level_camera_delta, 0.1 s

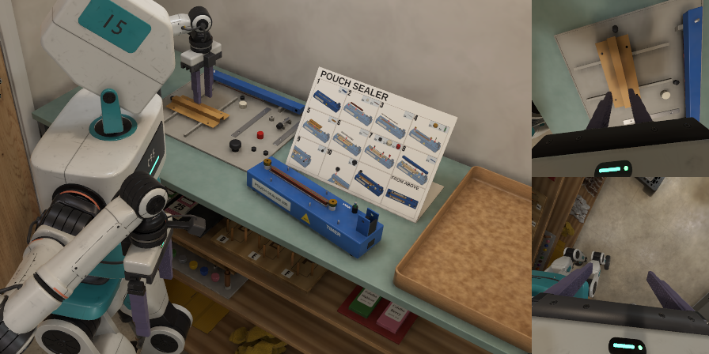R -173 985 839, 0 100 0, -18 0 -98, 128. L -158 1159 1813, 1 100 0, 65 0 76, 38. Base. Camera 1250, 2 63 77, 100 -3 0

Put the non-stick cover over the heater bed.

R500500500 L480512522500490500500 B500500500
